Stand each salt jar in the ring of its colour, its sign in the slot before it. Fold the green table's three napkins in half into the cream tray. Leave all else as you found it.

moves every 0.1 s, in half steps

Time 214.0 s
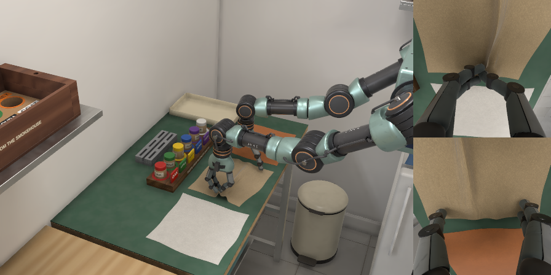C533 R538771634499600500412499547126t500425646i512573646m488574646e614694614 L515769589499600500590501455000t500503642i512497647m488491643e579696541

hold
R504500499
hold
R504500499
hold
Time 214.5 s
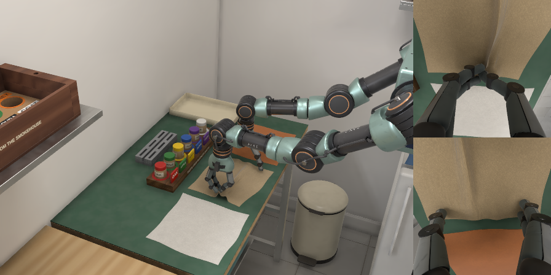C533 R538771633499600500412499547126t500425646i512573646m488574646e614694614 L515769589499600500590501455000t500503642i512497647m488491643e579696541

R503498500
R503498500
R502500499
hold
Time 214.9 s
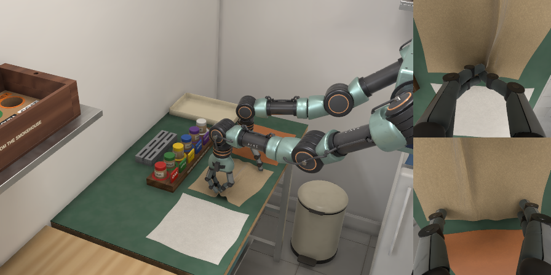C533 R538772634499600500412499547126t500425646i512573646m488574646e614694614 L515769589499600500590501455000t500503642i512497647m488491643e579696541

hold
hold
R506498498
hold
R504498499
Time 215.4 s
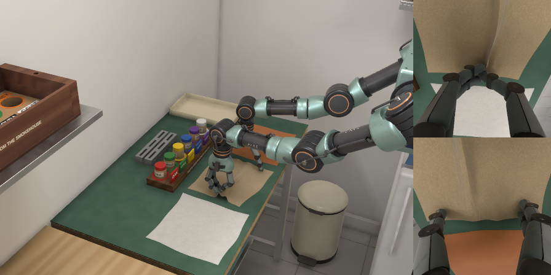C533 R538772633499600500412499547126t500425646i512573646m488574646e614694614 L515769589499600500590501455000t500503642i512497647m488491643e579696541

hold
hold
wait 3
R506496498
hold
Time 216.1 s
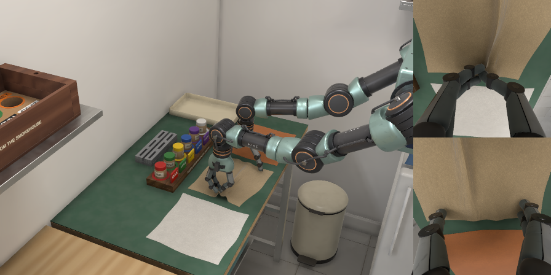C533 R538772634499600500412499547126t500425646i512573646m488574646e614694614 L515769589499600500590501455000t500503642i512497647m488491643e579696541

hold
hold
R502498499
R502500499
R503504500
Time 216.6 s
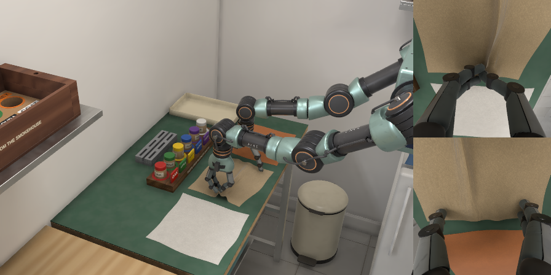C533 R538772633499600500412499547126t500425646i512573646m488574646e614694614 L515769589499600500590501455000t500503642i512497647m488491643e579696541

R504506499
R504506499
R504506499
hold
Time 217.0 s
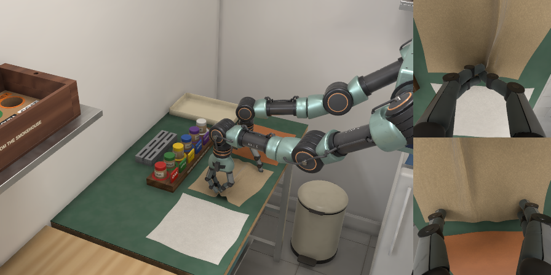C533 R538773634499600500412499547126t500424645i512573646m488574646e613692615 L516769589499600500590501455000t500503642i512497647m488491643e579696541

hold
hold
R506506498
hold
Rm500501500
Rt500501500
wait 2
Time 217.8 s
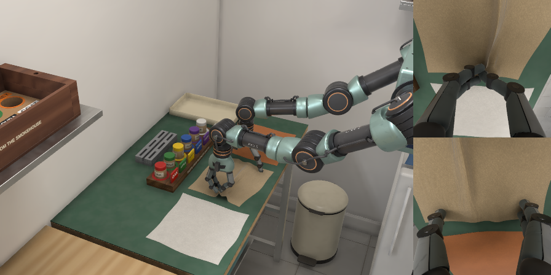C533 R538773634499600500412499547126t500424645i512574646m488574647e613692615 L516769589499600500590501455000t500503642i512497647m488491643e579696541

hold
Rt500508500i500493500m500493500
Rt500513500i500488500m500488500
R506504498t500514501i500488500m500487500
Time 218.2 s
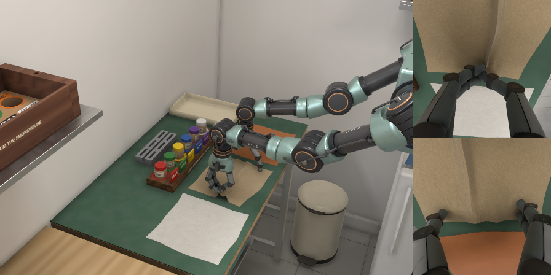C533 R538773634499600500412499547121t500429644i512566646m488569646e613692615 L516769589499600500590501455000t500503642i512497647m488491643e579696541

R506502498t500513501i500487500m500486500
R506504498t500499502i500487501m500486501
Ri500486501m500486501
Ri500487501m500486501
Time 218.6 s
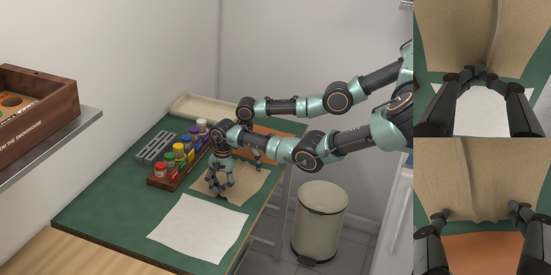C533 R538773634499600500412499547105t500432646i512554647m488555646e613692615 L516769589499600500590501455000t500503642i512497647m488491643e579696541

Rt500499500i500495500m500495501
Rt500510501i500496500m500495500
R512506496t500521502i500489500m500488500
Rt500529501i500482499m500480499
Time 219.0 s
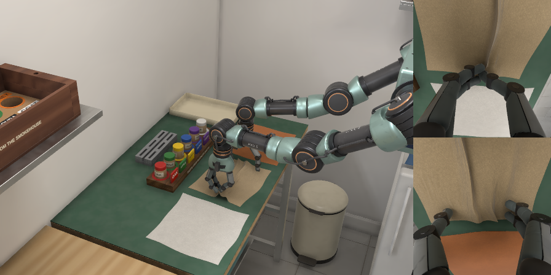C533 R538773633499600500412499547089t500440647i512546647m488547646e613693615 L516769588499600500590501455000t500503642i512497647m488491643e579696541

Rt500528500i500481499m500480499
R503506500t500525498i500483498m500482498
Rt500523497i500486498m500485498
R500504503i500490498
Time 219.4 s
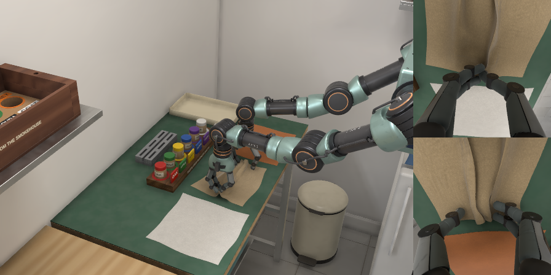C533 R539773633500600499412500547046t500462645i512526645m488525645e613692615 L516769588499600500590501455000t500503642i512497647m488491643e579696541

Ri500491499m500491499
Ri500494501m500494501
Rt500503500i500497501m500497501
Rm500498501
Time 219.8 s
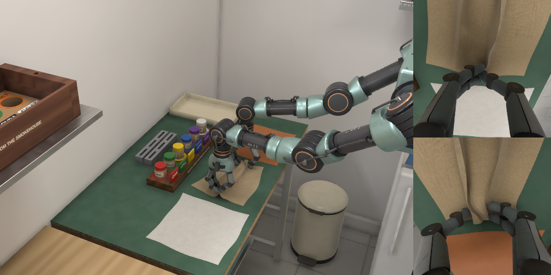C533 R538773633500600500412500547033t500469645i512519645m488519645e613693615 L516769588499600500590501455000t500503642i512497647m488491643e579696541

Ri500499501m500499501
R504504499t500500501i500500501
Rm500500501
R504506499
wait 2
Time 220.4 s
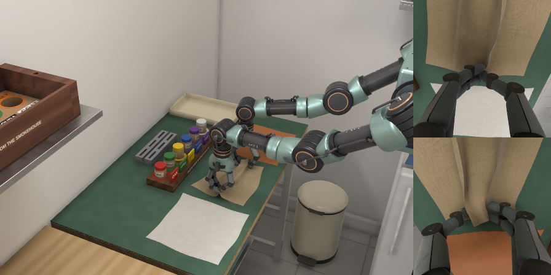C533 R538773634499600500412499547033t500468645i512519646m488518646e613692615 L516769588499600500590501455000t500503642i512497647m488491643e579696541

R506504498
hold
hold
hold
